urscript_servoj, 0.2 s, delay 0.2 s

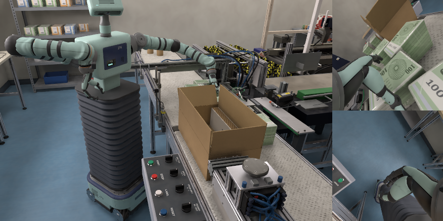R joints 62 111 -51 129 -98 98 -48, 338 -345 335, 37 53 -76, -44 -63 -65, 24, tips 12 21 104, 18 58 105, 3 58 105. L joints 36 76 -50 62 146 -57 -56, 487 506 113, 4 -3 -100, -76 65 -5, 81, tips 13 31 89, 18 -110 90, 3 -111 91. Torso joints 319. Base. Camera 1199 -980 780, -54 71 -46, 80 60 0
servoj([1.0894, 1.9448, -0.8974, 2.2577, -1.7149, 1.7038, -0.8368]) # right
rq_move(178) # right
set_thumb([0.012, 0.021, 0.104]) # right
set_index([0.018, 0.058, 0.105]) # right
set_middle([0.003, 0.058, 0.105]) # right
servoj([0.6255, 1.3320, -0.8645, 1.0903, 2.5400, -0.9885, -0.9746]) # left
rq_move(0) # left
set_thumb([0.013, 0.031, 0.089]) # left
set_index([0.018, -0.110, 0.090]) # left
set_middle([0.003, -0.111, 0.091]) # left
set_torso([0.319])
set_base([0.000, 0.000, 0.0000])

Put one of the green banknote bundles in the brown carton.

set_thumb([0.013, 0.021, 0.104]) # right
set_middle([0.004, 0.058, 0.105]) # right
servoj([0.6322, 1.3264, -0.8644, 1.0726, 2.5407, -0.9959, -0.9706]) # left
set_thumb([0.013, 0.021, 0.098]) # left
set_index([0.018, -0.102, 0.096]) # left
set_middle([0.003, -0.104, 0.096]) # left
